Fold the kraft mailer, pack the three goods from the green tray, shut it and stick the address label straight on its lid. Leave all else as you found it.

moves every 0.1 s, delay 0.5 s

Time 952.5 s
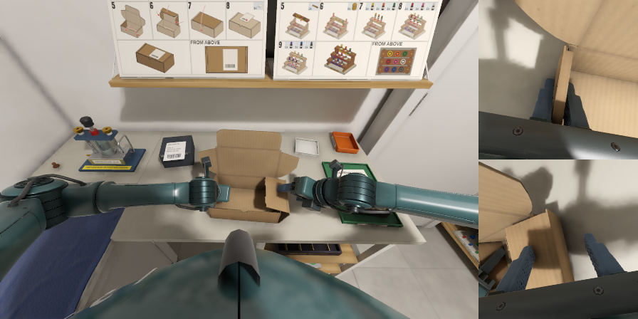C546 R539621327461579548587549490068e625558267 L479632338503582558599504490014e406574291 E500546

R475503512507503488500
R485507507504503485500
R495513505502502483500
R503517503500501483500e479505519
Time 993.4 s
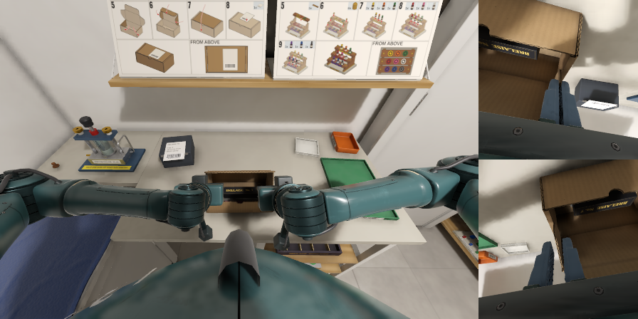C546 R524603318498574567400504493014e599562294 L476610327500571571400501498002e401569291 E500546

R487483496493487492500
R487483497493487492500e486475510
R486484499493488491500e485469511
R486485502493488491500e484474509
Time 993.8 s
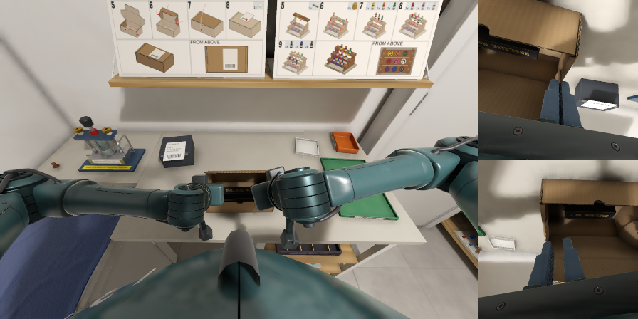C546 R519595314497581558405515473014e595556299 L476610327500571571400501498002e402569291 E500546

R486489508493487492500
R488495514494488493500
R494503518496493495500
R498507517498497497500
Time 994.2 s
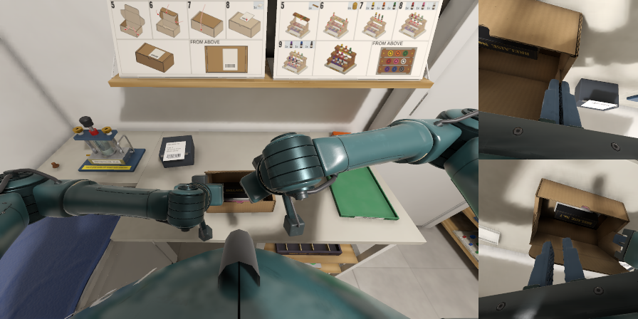C546 R514587312497588548415522453014e589546304 L476609327500571571400501498002e401569291 E500546

R500506510
R500503504500499500500
R500502502
hold
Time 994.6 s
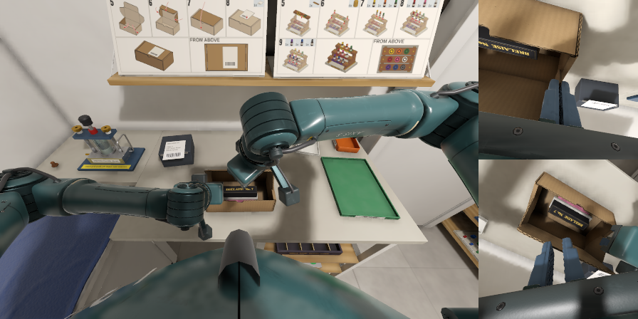C546 R508583316500592539427527437014e583537307 L476608327500571571400501498002e402569291 E500546

L501501499499501499540
R500503501 L501501499499501499540
L500498497499500500540
L497491491500498500540e501491505
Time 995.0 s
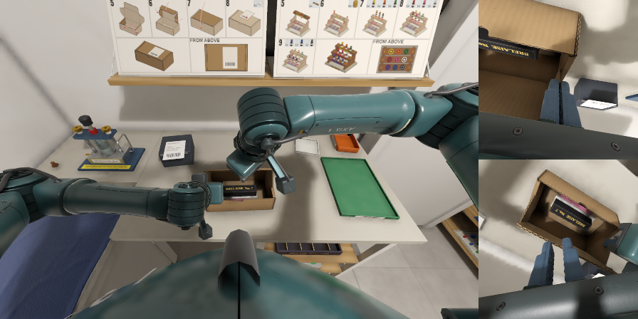C546 R508584320500593538429527435014e582537307 L475609327499571571400501497002e402569291 E500546

R500502501 L490485486500497501540e495484505
L473485488496499501540e476479491
L459486496492500500540e458475476
R500502500500501500500 L455483507489500499540e456469470
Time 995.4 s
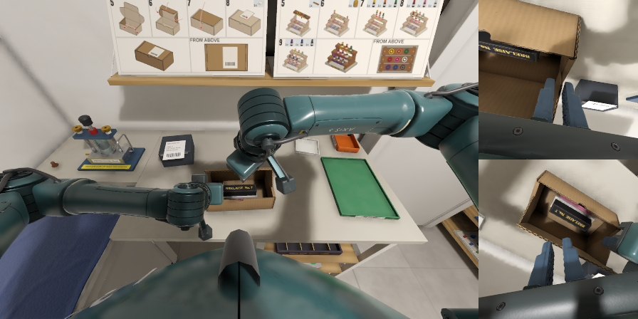C546 R508584320500593538429527435014e582537307 L476609326499571570400501498017e402569291 E500546

L463481517486500499533
L482485528484500499500
L500492536483500499500
R501501501 L518501537483500499500
